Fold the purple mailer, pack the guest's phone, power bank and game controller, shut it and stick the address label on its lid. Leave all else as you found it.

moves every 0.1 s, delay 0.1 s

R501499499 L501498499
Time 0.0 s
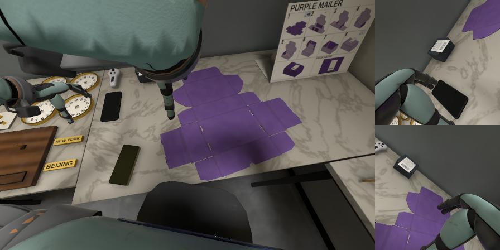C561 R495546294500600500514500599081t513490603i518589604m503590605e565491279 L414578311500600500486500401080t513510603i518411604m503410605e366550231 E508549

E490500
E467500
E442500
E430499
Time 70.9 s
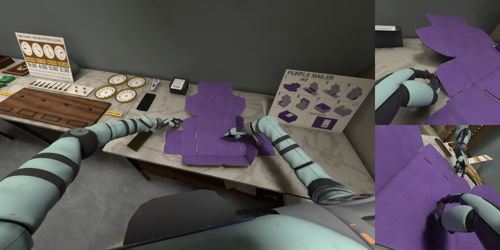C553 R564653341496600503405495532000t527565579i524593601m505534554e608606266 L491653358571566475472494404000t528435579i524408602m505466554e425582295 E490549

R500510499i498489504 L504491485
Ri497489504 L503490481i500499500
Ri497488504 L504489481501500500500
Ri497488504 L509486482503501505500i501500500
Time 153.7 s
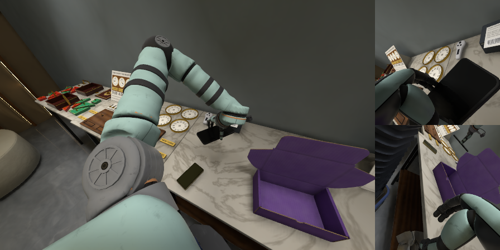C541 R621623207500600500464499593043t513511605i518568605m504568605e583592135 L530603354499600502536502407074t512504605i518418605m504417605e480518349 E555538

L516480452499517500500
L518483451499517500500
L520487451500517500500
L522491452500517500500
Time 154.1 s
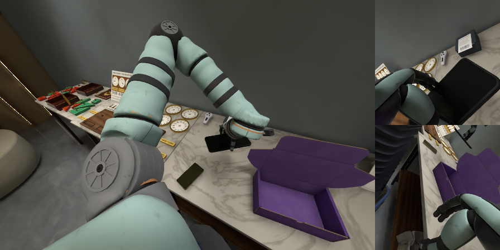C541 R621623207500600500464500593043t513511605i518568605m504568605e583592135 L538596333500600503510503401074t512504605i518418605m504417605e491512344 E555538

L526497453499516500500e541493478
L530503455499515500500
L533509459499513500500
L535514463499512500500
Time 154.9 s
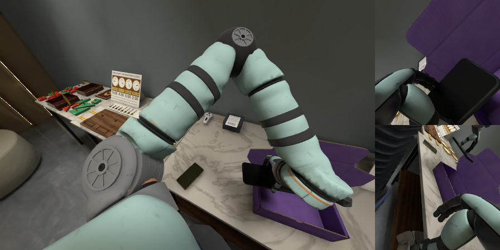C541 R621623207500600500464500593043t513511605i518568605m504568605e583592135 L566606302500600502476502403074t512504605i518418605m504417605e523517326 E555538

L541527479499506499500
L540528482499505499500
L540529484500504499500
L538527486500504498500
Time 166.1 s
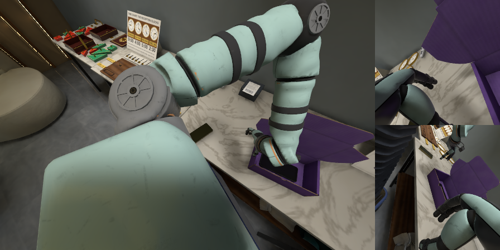C558 R621618196500600501479499598044t513511605i518568605m504568605e575571125 L563633310501600500503500400080t513511603i518410604m503410605e548530325 E563558

L453511530500483501500
L454512529500483500500i500501500
L454512529500483500500t500497501i500504501m500501500
L454511529500484501500t500500501i500501500m500500501
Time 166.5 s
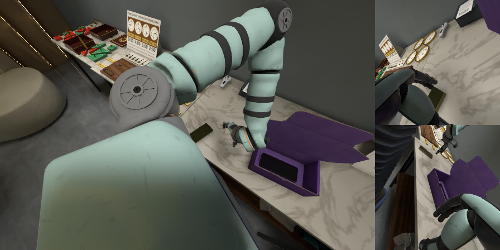C559 R621618196500600501479499598044t513511605i518568605m504568605e575571125 L543639323501600500529500404080t513510603i518412604m503410605e540534338 E563558

L454511529500484501500t500494502i500503501m500502501
L454511528500484500500t500501500i500498500m500499500
L454511528500484500500e466511530
L457510527500485501500e458514531
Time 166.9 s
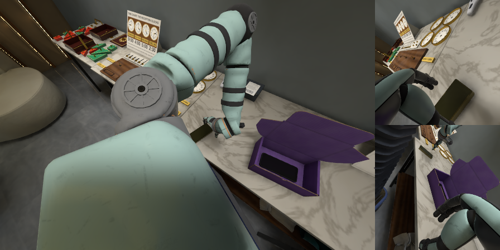C559 R621618196500600501479499598044t513511605i518568605m504568605e575571125 L525643334500600500549499413080t513508604i518412605m504411605e531538348 E563558

L473506517500491501500e471511519
L491501505501497500500
L499499500
L500498499500500500500m500501500
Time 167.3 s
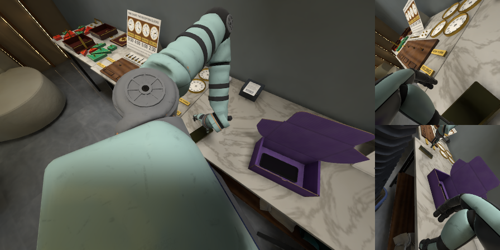C559 R621618196500600500479500598044t513511605i518568605m504568605e576571125 L516646339500600500559500419080t513510603i518411604m503410605e520542356 E563558

hold
L499499500
hold
hold
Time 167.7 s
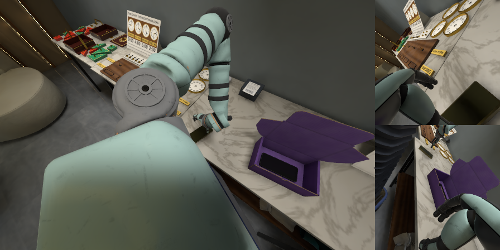C559 R621618196500600501479499598044t513511605i518568605m504568605e576571125 L516646340500600500559500419080t513510603i518411604m503410605e519541357 E563558

hold
L500500500
hold
L499499500
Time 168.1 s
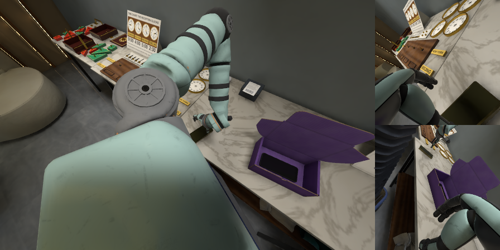C559 R621618196500600500479499598044t513511605i518568605m504568605e576571125 L516646340500600500559500419080t513511603i518411604m503410605e519542357 E563558

hold
hold
L499513500t500498500i500501500m500501500
L500527500t500493502i500504502m500503501
L500531501t500495501m500503500
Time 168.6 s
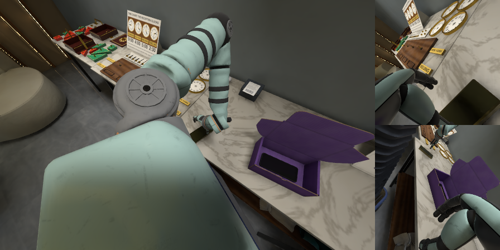C559 R621618196500600501479499598044t513511605i518568605m504568605e576571125 L517652340500600500559500419080t513508604i518412605m504411605e521547356 E563558

L500529501t500501500i500501500m500501500
L499522500i500498499
L499514500
L499511500i500496499m500499500
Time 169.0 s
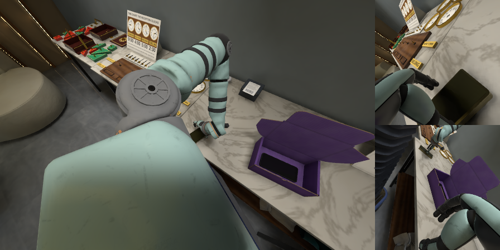C559 R621618196500600500479499598044t513511605i518568605m504568605e576570125 L517663340500600500559500419080t513509604i518416606m504413605e522557354 E563558

L499510500
L499505500
L499501500
Lt500499500i500502500m500503500
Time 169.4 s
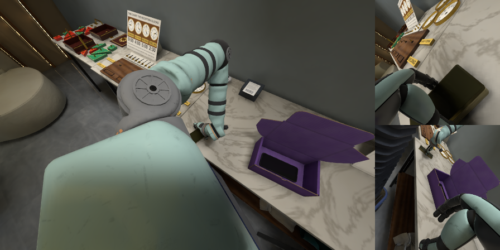C559 R621618196500600501479499598044t513511605i518568605m504568605e576571125 L517666340500600500559500419080t513509604i518413605m503412605e522559354 E563558

Lt500494501i500508501m500509500
Lt500489501i500512500m500513500
Lt500486501i500512500m500513501
Lt500488500i500509500m500513501
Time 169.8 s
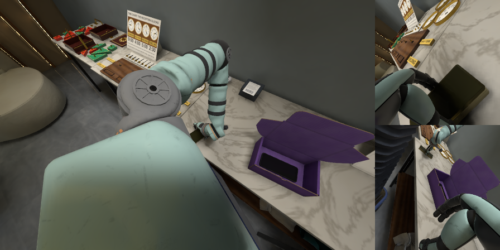C559 R621618196500600501479499598044t513511605i518568605m504568605e576571125 L517666340500600500559501419069t513502605i518422605m503418605e522559354 E563558

Lt500503500i501500500m500506501
Li500499500
Lm500505500
hold
Li500501500
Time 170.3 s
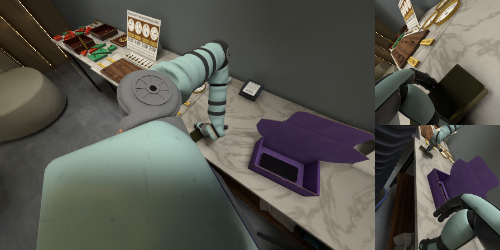C559 R621618196500600501479499598044t513511605i518568605m504568605e576571125 L517666340499600500559501419068t513504605i518423605m503423605e522559354 E563558

Lt500501500m500505500
hold
Lm500505500
hold
Lt500501500m500505501
Lm500501501
Lt500487501i500509500m500505500
Lt501473501i499518499m500509499
Lt502463498i499523498m500513499
Li499523498
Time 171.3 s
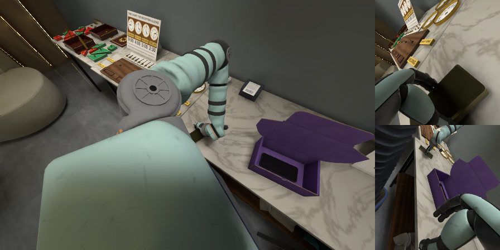C559 R621618196500600501479499598044t513511605i518568605m504568605e576571125 L517666340500600500558500419061t512499606i518426605m503425605e522559354 E563558

L499498500t502466496i499524497m500513499
L499489500
L499479500
L499471500
L499467500
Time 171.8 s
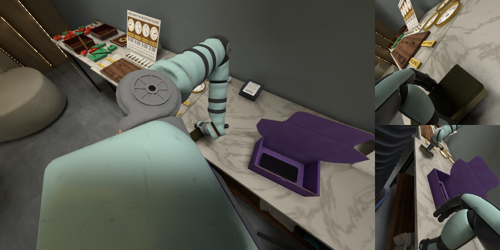C559 R621618196500600500479500598044t513511605i518568605m504568605e576570124 L517660339500600500558500419060t513499605i517427605m503426605e521552355 E563558

L499466500
L499468500
L499481500
L499493500
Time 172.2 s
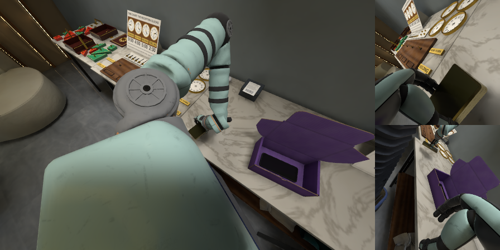C559 R621618196500600501479499598044t513511605i518568605m504568605e576571125 L517646340500600500558500419060t513499605i517427605m503426605e519542357 E563558

hold
L499499500
L502499498500501500500
L518496488500507500500
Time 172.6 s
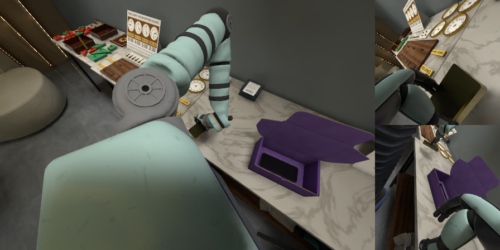C559 R621618196500600500479499598044t513511605i518568605m504568605e576570125 L517646339500600500558500419060t513499605i517427605m503426605e520542356 E563558

L536493477500514500500t500466496i501523497
L544492472500516500500
L545492472500517500500
L544493472500517500500
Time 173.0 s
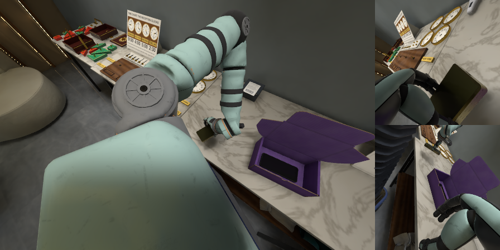C559 R621618196500600500479500598044t513511605i518568605m504568605e576570125 L533644330499600500541500409060t512499605i518427605m503426605e534540345 E563558

L543493472500516499500
L543493473499516499500
L543493473499516499500
L544492473500516499500
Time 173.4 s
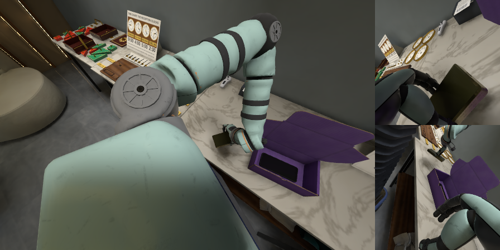C559 R621618196500600500479499598044t513511605i518568605m504568605e575570125 L550642319499600500520500402060t511499605i518427605m504426605e543539335 E563558

L544493473500516500500t503466497i499523497
L543493472500516500500
L543493472499516499500
L543493472499516499500
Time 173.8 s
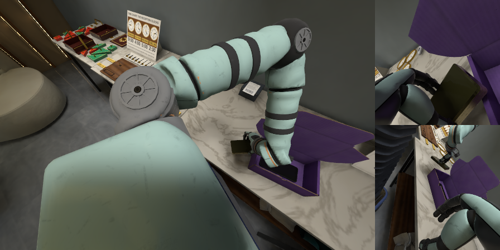C559 R621618196500600500479499598044t513511605i518568605m504568605e575570125 L571640307499600501495501400060t511499605i519427606m503426605e550537322 E563558

L542493472500516499500
L543493472500516499500
L543494472499516499500t504466496m501508498
L542494471499517499500
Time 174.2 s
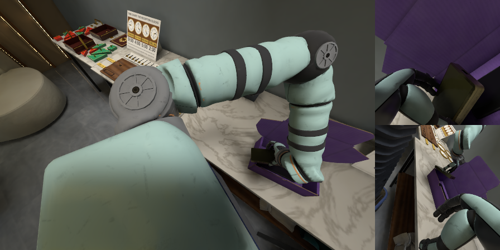C558 R621618196500600500479499598044t513511605i518568605m504568605e575570125 L591637294499600501470500404058t512499605i519427606m503429605e555538310 E563558

L538494473499516498500
L523495484500509498500
L507497496500503499500
hold
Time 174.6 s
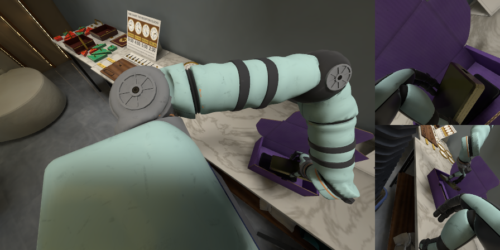C558 R621618196500600501479499598044t513511605i518568605m504568605e575570125 L606636283499600501451500413058t513499605i519427606m504429605e556541301 E563558

hold
hold
hold
L504505511
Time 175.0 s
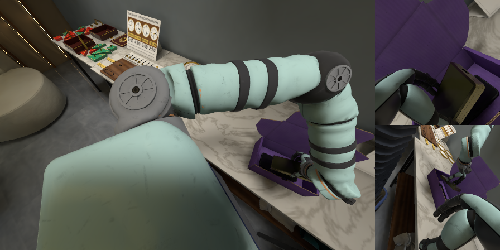C559 R621618196500600500479499598044t513511605i518568605m504568605e575570125 L607636283500600500451500413058t513499605i519427606m504429605e557541301 E563558

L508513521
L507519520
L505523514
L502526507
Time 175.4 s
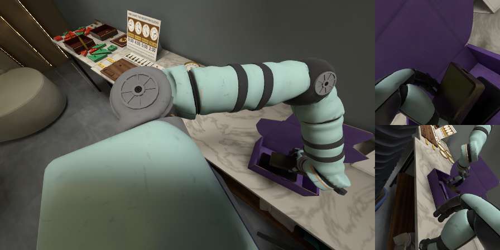C558 R621618196500600501479499598044t513511605i518568605m504568605e575570125 L610643290499600500451500413058t513499605i519427606m504429605e556549303 E563558

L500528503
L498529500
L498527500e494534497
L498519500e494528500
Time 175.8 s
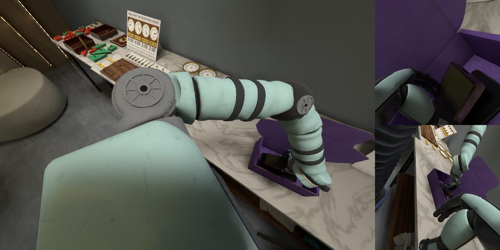C558 R621618196500600501479499598044t513511605i518568605m504568605e575570125 L611655291499600500451500413058t513499605i519427606m504429604e555559301 E563558

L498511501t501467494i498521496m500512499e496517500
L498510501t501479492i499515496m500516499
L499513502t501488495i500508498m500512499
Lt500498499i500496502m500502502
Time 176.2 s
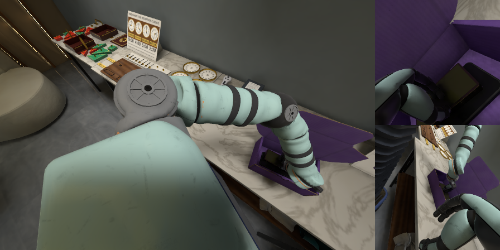C558 R622618196500600501479499598044t513511605i518568605m504568605e577571126 L612660291500600500451500413015t514473603i517452602m504439603e555566302 E563558

Lt499517503i501475506m500483504
Lt499529503i500468505m499472504
Lt499531502i501463504
Lt500533500i501459501m499472502
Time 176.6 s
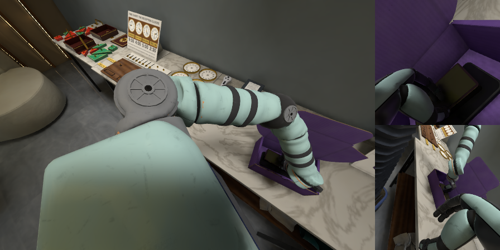C558 R622618197500600501479499598044t513511605i518568605m504568605e577571126 L612660291501600500451501413030t513486605i517449603m504437603e555566303 E563558

Lt500512499i501456498m500475501
Lt500503500i501456494m500480499
Lt500497501i501457490m500497500
Lt500498500i500471488m500506501
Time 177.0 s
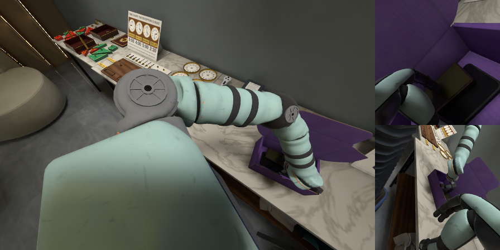C558 R622618197500600501479499598044t513511605i518568605m504568605e578571127 L613659292502600502451503413076t513505604i518422607m503410604e556566303 E563558

Li500501500m500513503
Lt500499500i500517507m501517504
Li500521508m501519504
Lm501521503
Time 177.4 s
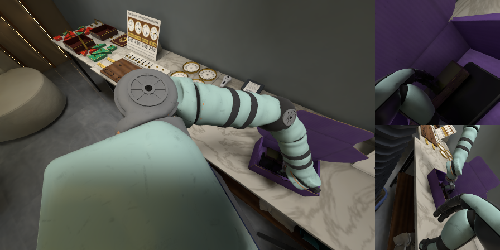C559 R621618196500600500479500598044t513511605i518568605m504568605e576571125 L612661292501600503451503413080t513503604i518404600m503406602e554568300 E563558

Li499511503m500523503
Li499510503m500524502
Li499510502m500523502
Li500509502m501523501
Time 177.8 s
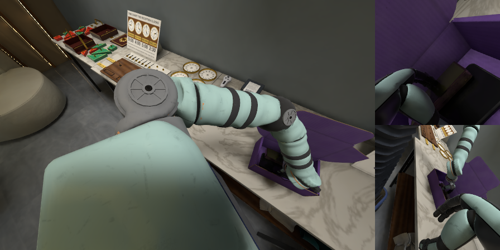C558 R621618196500600501479499598044t513511605i518568605m504568605e576571125 L612661292502600503451504413076t513503605i518415605m503412604e554567300 E563558

Li500508501m501522501
Lm501522500
hold
hold
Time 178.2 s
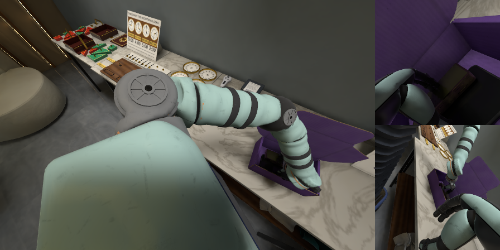C558 R621618196500600501479499598044t513511605i518568605m504568605e576571125 L612661292502600503451504413070t513502605i518421606m503419605e554567300 E563558

Li500502500
Li500501500
Li500499500
Li500497500m501514501
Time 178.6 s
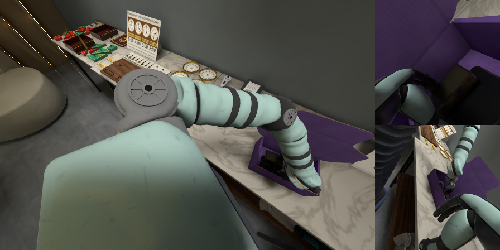C558 R621618196500600501479499598044t513511605i518568605m504568605e576571125 L612661292502600503451504413067t513503605i518423606m503423604e554567301 E563558

Li500497500m501512502
Li500497500m501510502
L496506497m501509502
L496501497m501508502
